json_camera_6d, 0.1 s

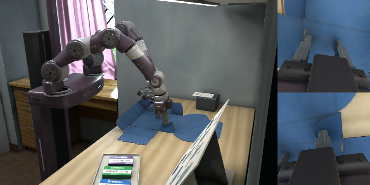R 132 142 1225, 23 91 36, -39 42 -82, 0. L 115 115 1371, 22 95 21, -37 28 -89, 59. Base. Camera 535, -2 -95 -30
{"right": {"position": [0.132, 0.142, 1.225], "rotation": [0.893, -0.050, -0.448, -0.388, 0.420, -0.820], "gripper": 0.000}, "left": {"position": [0.115, 0.115, 1.371], "rotation": [0.904, -0.113, -0.413, -0.370, 0.281, -0.886], "gripper": 0.059}, "base": [0.000, 0.000, 0.000]}

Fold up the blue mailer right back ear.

{"right": {"position": [0.134, 0.149, 1.231], "rotation": [0.890, -0.052, -0.454, -0.384, 0.452, -0.805], "gripper": 0.000}, "left": {"position": [0.114, 0.118, 1.372], "rotation": [0.903, -0.110, -0.415, -0.372, 0.283, -0.884], "gripper": 0.060}, "base": [0.000, 0.000, 0.000]}
